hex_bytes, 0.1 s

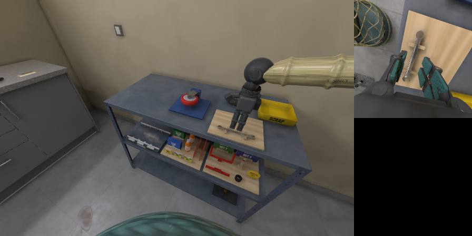R 273 388 429, 0 100 -1, 45 1 89, 40. Camera 466, 0 64 77, 100 0 0

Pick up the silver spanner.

7FF7FA850800800800B23
